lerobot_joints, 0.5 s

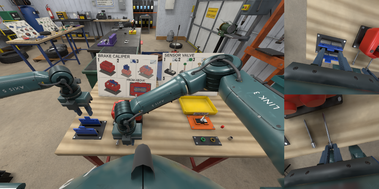R joints 94 1 -112 107 -90 68 -75, 294 57 945, -5 -1 -100, -1 -100 1, 13. L joints 96 64 -103 116 -90 83 -130, 402 281 1018, -1 0 -100, -1 -100 0, 42. Torso joints 478. Base. Camera 113 0 1411, 73 0 -68, 1 -100 0
{"right_j1.pos": 93.8, "right_j2.pos": 0.8, "right_j3.pos": -111.8, "right_j4.pos": 106.8, "right_j5.pos": -89.6, "right_j6.pos": 67.8, "right_j7.pos": -75.0, "right_grip.pos": 12, "left_j1.pos": 96.4, "left_j2.pos": 64.4, "left_j3.pos": -102.7, "left_j4.pos": 115.7, "left_j5.pos": -90.1, "left_j6.pos": 82.9, "left_j7.pos": -129.5, "left_grip.pos": 38, "t1.pos": 477.5, "forward.pos": 0.0, "left.pos": 0.0, "turn_left.pos": 0.0}

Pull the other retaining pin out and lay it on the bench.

{"right_j1.pos": 90.2, "right_j2.pos": 0.4, "right_j3.pos": -114.7, "right_j4.pos": 104.7, "right_j5.pos": -92.7, "right_j6.pos": 65.1, "right_j7.pos": -75.7, "right_grip.pos": 0, "left_j1.pos": 96.4, "left_j2.pos": 64.4, "left_j3.pos": -102.7, "left_j4.pos": 115.7, "left_j5.pos": -90.1, "left_j6.pos": 82.8, "left_j7.pos": -129.5, "left_grip.pos": 38, "t1.pos": 477.5, "forward.pos": -0.2, "left.pos": 0.0, "turn_left.pos": 0.0}
